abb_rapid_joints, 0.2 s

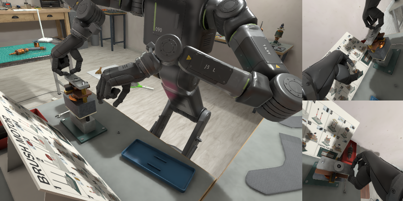R joints 101 36 -107 120 56 -84 105, 448 -122 1023, 0 1 -100, 96 -27 0, 0, tips 18 35 106, 20 55 108, 6 45 63, -10 43 56, -22 42 51. L joints 46 50 -52 128 40 -59 34, 438 103 1017, 25 -17 -95, -78 55 -31, 15, tips 15 -26 124, 15 -68 125, 7 -44 74, -10 -40 66, -21 -39 60. Torso joints 358. Base. Camera 694 490 1303, -64 -56 -52, -69 72 6
T_ROB_R: MoveAbsJ [101.4,35.7,-106.7,120.0,56.2,-84.1,105.0], vmax, fine, tool0;
T_ROB_R: g_MoveTo 0.5;
T_ROB_R: Set_thumb [18.1,34.7,105.9];
T_ROB_R: Set_index [20.0,55.0,108.3];
T_ROB_R: Set_middle [6.3,45.4,62.5];
T_ROB_R: Set_ring [-9.7,43.3,55.7];
T_ROB_R: Set_little [-22.0,42.3,50.7];
T_ROB_L: MoveAbsJ [45.7,50.4,-52.5,128.2,39.8,-59.0,34.2], vmax, fine, tool0;
T_ROB_L: g_MoveTo 14.8;
T_ROB_L: Set_thumb [14.7,-26.0,124.1];
T_ROB_L: Set_index [14.8,-67.8,125.1];
T_ROB_L: Set_middle [6.6,-43.7,74.2];
T_ROB_L: Set_ring [-9.9,-39.8,66.3];
T_ROB_L: Set_little [-21.0,-38.9,59.9];
Set_torso [358.4];
Set_base [0.0,0.0,0.0];

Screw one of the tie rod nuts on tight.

T_ROB_R: MoveAbsJ [100.8,26.2,-105.4,112.1,66.6,-100.1,129.3], vmax, fine, tool0;
T_ROB_R: g_MoveTo 0.0;
T_ROB_R: Set_thumb [18.6,41.3,102.3];
T_ROB_R: Set_index [20.7,46.8,104.2];
T_ROB_R: Set_middle [6.3,45.4,62.4];
T_ROB_R: Set_ring [-9.8,43.5,55.6];
T_ROB_R: Set_little [-21.4,41.5,51.5];
T_ROB_L: MoveAbsJ [46.1,50.4,-52.3,128.3,40.1,-59.2,34.2], vmax, fine, tool0;
T_ROB_L: Set_thumb [14.9,-26.3,124.1];
T_ROB_L: Set_index [15.2,-66.7,125.1];
T_ROB_L: Set_middle [6.5,-43.9,74.4];
T_ROB_L: Set_ring [-10.0,-39.8,66.3];
T_ROB_L: Set_little [-21.4,-39.4,59.1];
Set_torso [356.0];
Set_base [0.1,0.1,0.0];
